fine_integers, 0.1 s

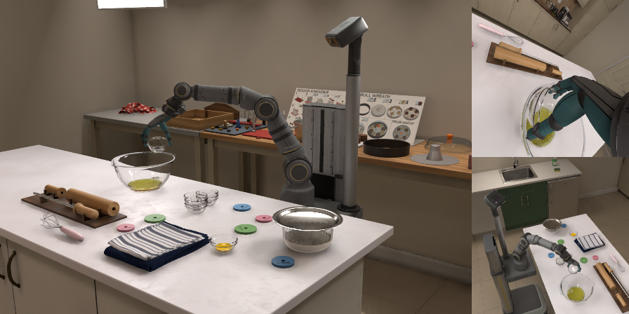R 408 -392 200, 5 5 -100, 74 -67 0, 75, tips 14 -9 104, 19 81 106, 2 78 105. Base. Camera 1689 1072 614, -74 -63 -24, -64 77 -2
40762,-39240,19953,-28464,-12688,-991,7544,1414,-861,10351,1900,8110,10624,235,7776,10477,0,0,0

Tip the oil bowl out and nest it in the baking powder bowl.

42318,-32783,19267,-28830,-13942,2019,6003,1406,39,10534,1897,8141,10627,303,6809,10390,-3,-14,0
